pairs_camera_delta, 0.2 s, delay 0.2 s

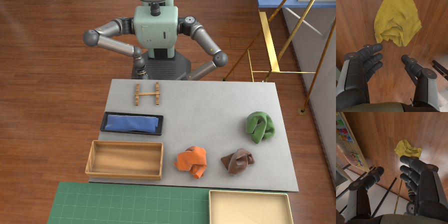R -145 -127 1753, 21 88 43, 6 -46 89, 35, tips 0 -27 145, 23 25 147, 0 25 147, -23 25 147. L 74 -1 1950, -10 78 62, -7 62 -78, 41, tips 0 30 145, 23 -28 146, 0 -28 147, -23 -28 147. Base. Camera 1870, -4 -54 -84

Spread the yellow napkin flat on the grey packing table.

R: position x=+0 y=+0 z=+0 rotation rx=+0.1 ry=+0.0 rz=+0.0 thumb thumb_x=+0 thumb_y=+0 thumb_z=+0 index index_x=+0 index_y=-1 index_z=+0 middle middle_x=+0 middle_y=+0 middle_z=+0 ring ring_x=+0 ring_y=-1 ring_z=+0 | L: position x=-23 y=+35 z=+68 rotation rx=+2.0 ry=+1.1 rz=-1.3 grip=+2 thumb thumb_x=+0 thumb_y=+1 thumb_z=+0 index index_x=+0 index_y=-1 index_z=+0 middle middle_x=+0 middle_y=-1 middle_z=+0 ring ring_x=+0 ring_y=-1 ring_z=+0 | base forward=+0 left=+0 turn_left=+0.0
